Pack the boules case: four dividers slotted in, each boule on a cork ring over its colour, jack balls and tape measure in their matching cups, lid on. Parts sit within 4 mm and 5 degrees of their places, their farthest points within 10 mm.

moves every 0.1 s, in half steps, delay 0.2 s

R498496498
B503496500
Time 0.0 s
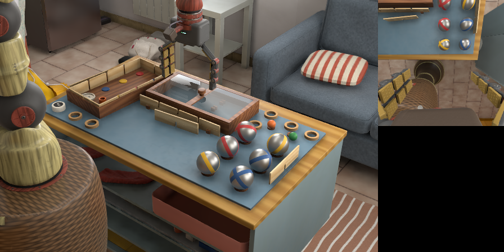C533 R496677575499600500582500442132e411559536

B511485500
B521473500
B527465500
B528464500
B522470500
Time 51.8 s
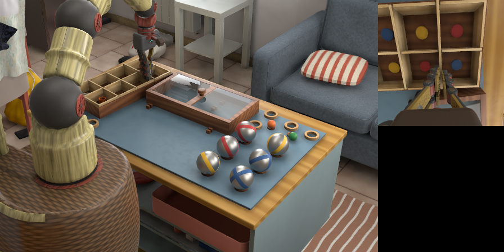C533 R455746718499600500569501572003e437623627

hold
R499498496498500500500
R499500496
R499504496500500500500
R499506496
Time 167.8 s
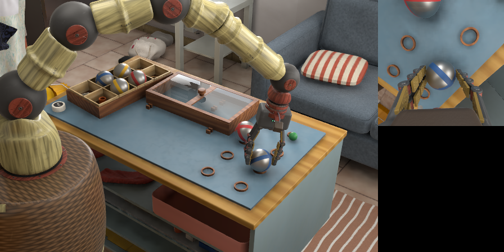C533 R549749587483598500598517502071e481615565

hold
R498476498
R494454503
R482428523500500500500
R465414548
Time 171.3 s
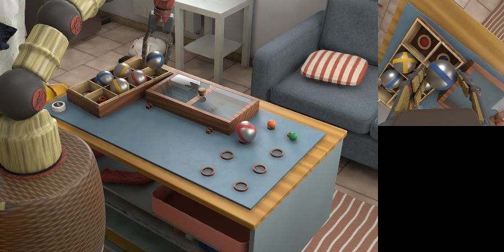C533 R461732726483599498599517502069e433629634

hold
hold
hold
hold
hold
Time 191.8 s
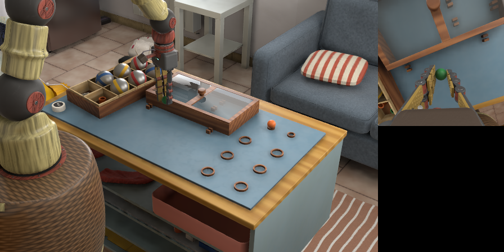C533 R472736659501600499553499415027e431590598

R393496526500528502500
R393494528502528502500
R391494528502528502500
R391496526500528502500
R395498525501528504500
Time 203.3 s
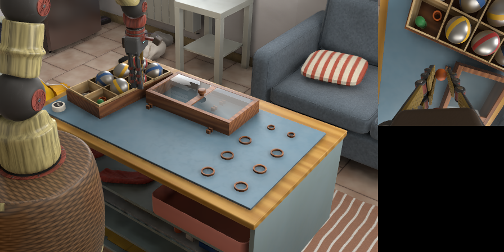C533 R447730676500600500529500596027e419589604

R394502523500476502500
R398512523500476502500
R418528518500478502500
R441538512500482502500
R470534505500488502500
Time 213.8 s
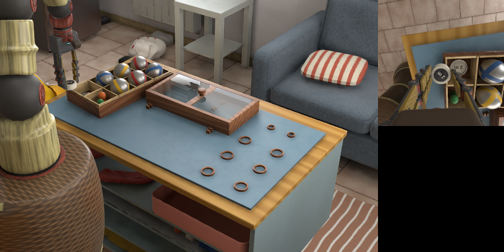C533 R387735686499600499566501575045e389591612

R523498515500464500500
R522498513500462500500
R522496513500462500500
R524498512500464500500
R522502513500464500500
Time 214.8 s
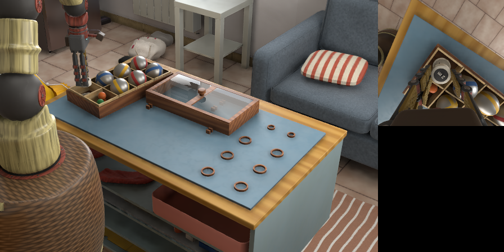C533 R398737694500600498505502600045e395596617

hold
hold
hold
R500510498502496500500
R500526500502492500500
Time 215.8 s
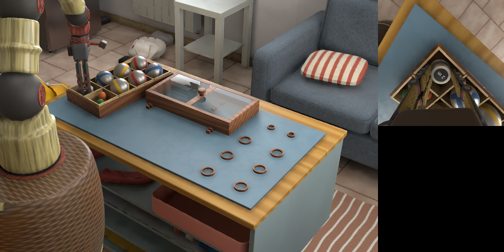C533 R399747695500600497494503600045e395602622

R499510496500500500510
R500504498500500500505
hold
hold
hold
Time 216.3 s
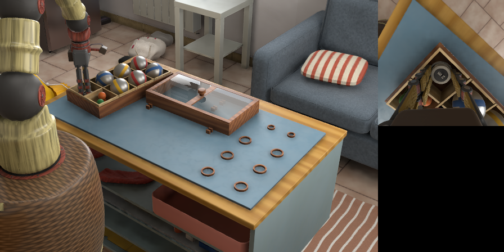C533 R399751695500600497494503600046e395605624

hold
hold
hold
hold
hold
R500476500
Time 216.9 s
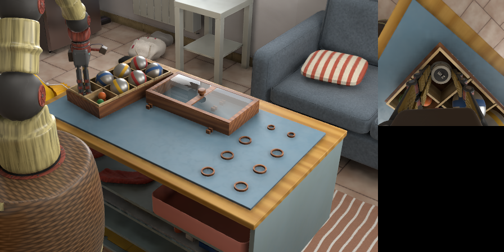C533 R399751695500600498494502600051e395605624

R500452502
R500420502500502500500
R508406497500506500492
R537412492500518500500
R573436486500532500500
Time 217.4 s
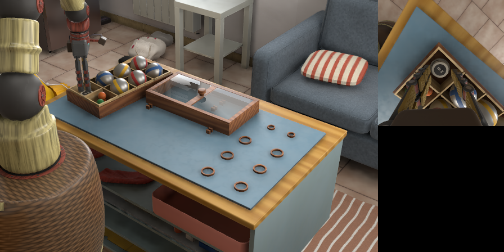C533 R399740696500600498495502600050e395600620

R599466486500538500500
R607486486500538500500
R609496484500538498500
R609498482500538498500
R609498482502538498500
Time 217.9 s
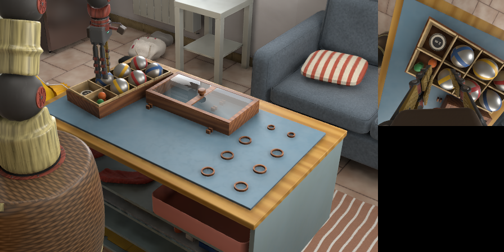C533 R421729693499600498525502597042e404593613

R609498484502538498500
R609498484500538498500
R609500484500538498500
R609500484502538498500
R609500482502538498500
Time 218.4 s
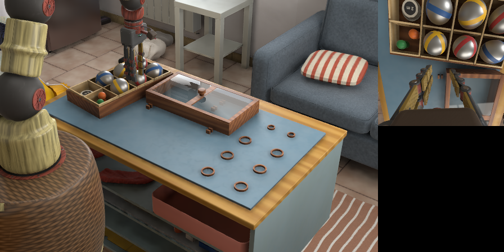C533 R450729689499600498557502582043e418595612

R609498482502538498500
R609498484500538498500
R609500484500538498500
R607502484502538498500
R607500484502536498500
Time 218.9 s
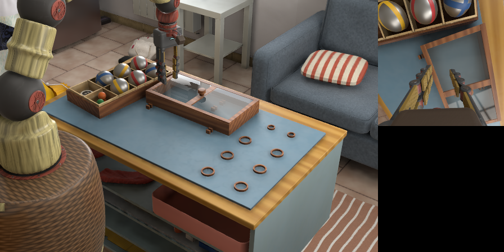C533 R479730685499600499583501556042e433600611

R603500483502536500500
R579510485500530500500
R551516492500520498500
R521514494500510498500
R504502497
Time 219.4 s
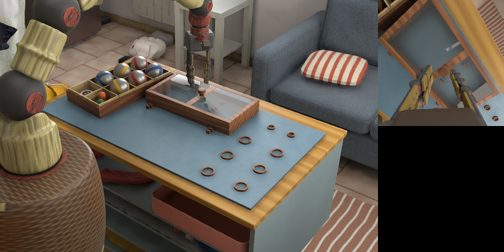C533 R503732682499600500595501530042e447608610

R498494498502500498500
hold
hold
hold
hold
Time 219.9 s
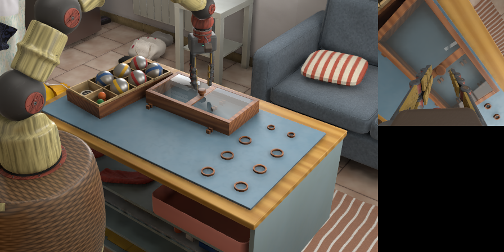C533 R506733681500600500597500526042e449610610

R498498498
hold
R498496498
hold
hold
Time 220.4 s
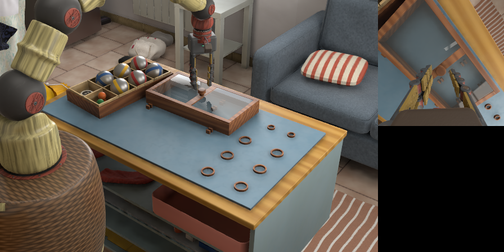C533 R505734682500600500597500526043e449610611

hold
R499516496
R499532496
R499538496
R502528498500500500474
R499518496
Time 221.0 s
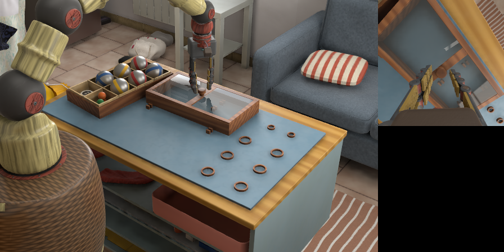C533 R505737681500600500597501526043e449612612

hold
hold
R500496498
hold
R500498498
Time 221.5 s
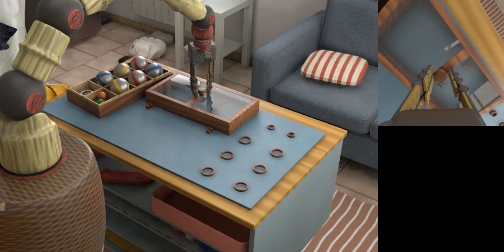C533 R505742681500600499597501526034e450615612

hold
hold
R500478498
R500454498
R500418500500498500500
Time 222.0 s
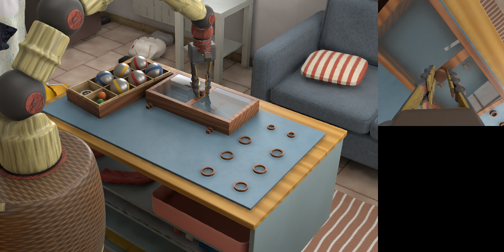C533 R505742681500600499597501526027e450615613

R495394497500494500500
R486394500500482500500
R477406506500470500500
R460426515500464500500
R447438521500464500500
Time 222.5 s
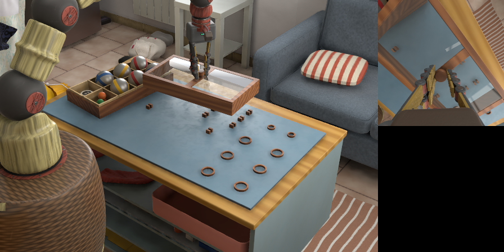C533 R504724682499600499595501532027e446604608

R433452525500464500500
R427460526500464500500
R423470525500464500500
R423476525500464500500
R423482527500464502500
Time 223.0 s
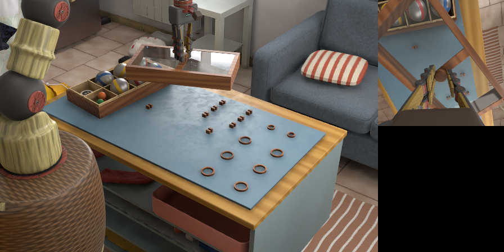C533 R488709689500600499576501565027e437596608

R424484529500464502500
R423490527502464500500
R421492525502464500500
R421490525500464502500
R423490527500464502500
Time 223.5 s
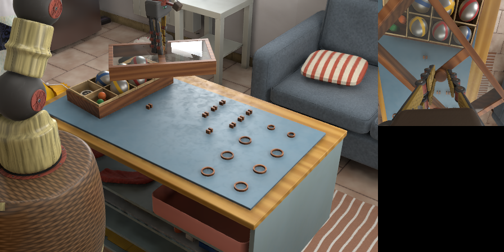C533 R467707697501600500548500588027e426592610

R423492527500464500500
R423492527500464500500
R421492527500464500500
R423492527500464502500
R423496525500464502500
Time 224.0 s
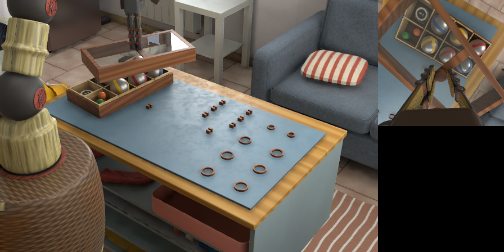C533 R446706705501600499515501599027e416592613

R429506524502466500500
R452540514502476500500
R478572504500486502500
R497584496
R504568497
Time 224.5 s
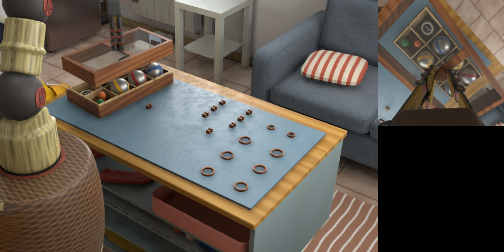C533 R428713711501600499486501599027e408595618

R503542495
R501518496
R499500496
hold
hold
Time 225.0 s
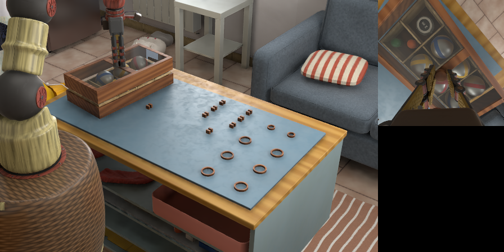C533 R429727711500600499485501599027e410602623

hold
hold
hold
R501490496
hold
R501492496
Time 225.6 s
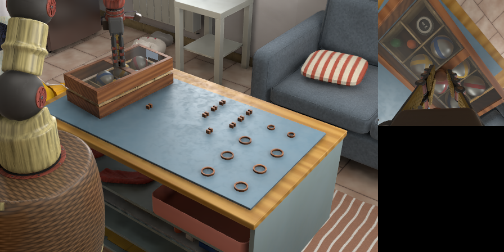C533 R429727712500600499485501599027e410602623

hold
hold
R501494496
R501496496
R501500496
R501502496
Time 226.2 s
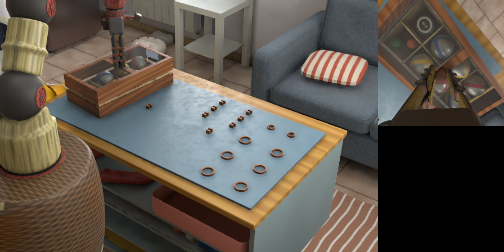C533 R429727711500600499485501599027e410602623

R501504496
R501504496
R499504496
R499504496
R500504498
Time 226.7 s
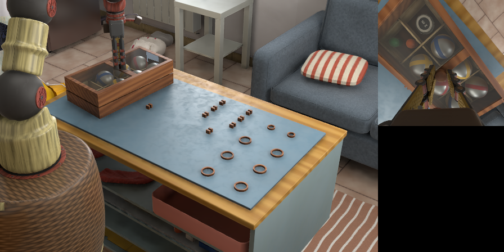C533 R429730711500600499485501599027e410603624

R501502496
R500494498
hold
hold
R501494496
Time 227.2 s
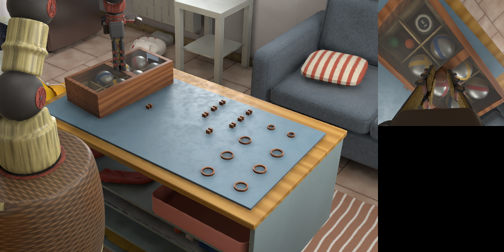C533 R429731711500600499485501599027e410604624

hold
hold
R499496496500500500513
hold
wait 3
R501498496
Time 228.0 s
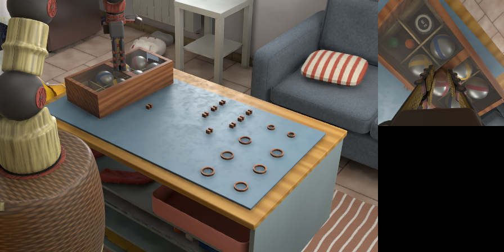C533 R429731711500600499485501599033e410604624

hold
hold
hold
R499472496
R499444496500500500530
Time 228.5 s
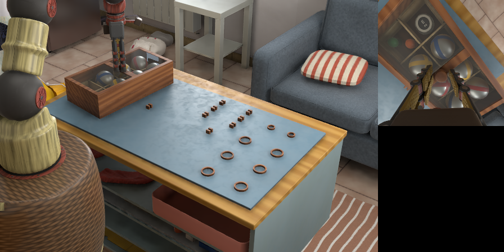C533 R429731711500600499485501599040e410604624

R499414492
R497404480
R492402465
R490414451
R489434447
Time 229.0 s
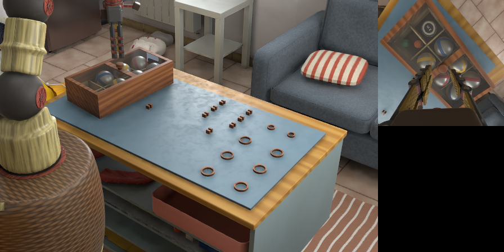C533 R428714709500600500485500599048e409596619

R490456453
R495480470
hold
hold
hold
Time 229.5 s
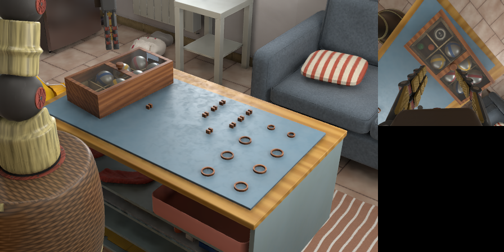C533 R426701698500600500485500599070e406584607

R499494496
hold
hold
hold
hold
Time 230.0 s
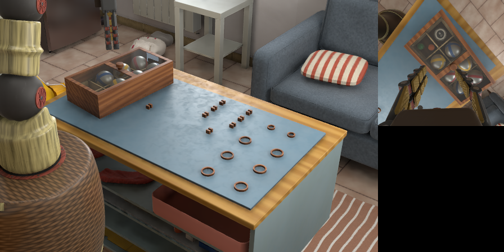C533 R426701699500600499485501599070e406584607

hold
hold
hold
hold
hold
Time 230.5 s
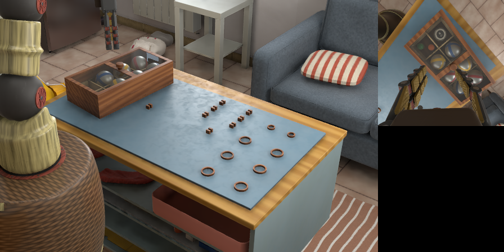C533 R426701699500600499485501599070e406584607

hold
hold
hold
hold
hold
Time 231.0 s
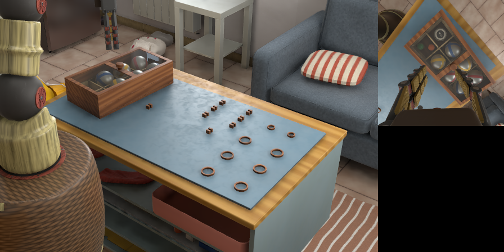C533 R426701699500600499485501599070e406584607

done
